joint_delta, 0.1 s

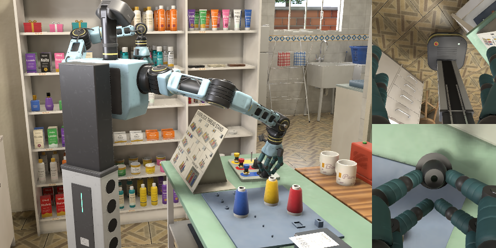R joints 105 103 -131 76 107 -63 -1, 295 -616 86, 11 18 -98, 86 -51 0, 21, tips 19 -18 131, 19 19 131, -19 8 127, -19 -8 127. L joints 128 34 -107 89 -59 97 -38, 472 146 438, 0 0 -100, 0 -100 0, 112, tips 19 66 131, 19 -66 131, -19 -66 131, -19 66 131. Torso joints 758. Base. Camera -1235 -1100 672, 84 48 -24, 50 -87 -1

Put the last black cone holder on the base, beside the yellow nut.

R475512551521484479526485t500508497i500487496m500499500r500501500 L501500501500501501500500 T499 B500500500
